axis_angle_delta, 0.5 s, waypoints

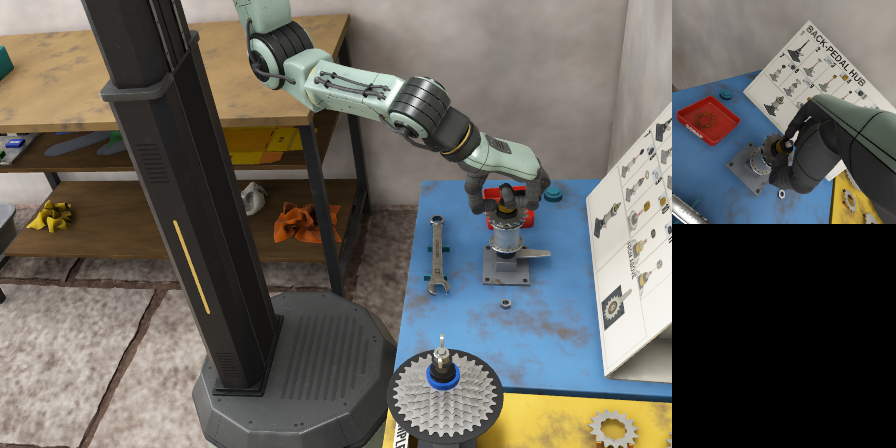R 544 -262 950, 5 0 -100, 98 19 5, 17, tips 22 31 129, 23 82 130, 8 52 89, -13 48 80. Base. Camera 491 -1179 1679, -20 76 -62, 98 14 -14

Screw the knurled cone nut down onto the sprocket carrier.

position: 0.2 0.2 0.0; rotation: 0.00 0.01 1.00 42.7; gripper: 1.7; thumb: 0.0 0.0 0.0; index: 0.0 0.0 0.0; middle: 0.0 0.0 0.0; ring: 0.0 0.0 0.0
base: 0.0 0.0 0.0
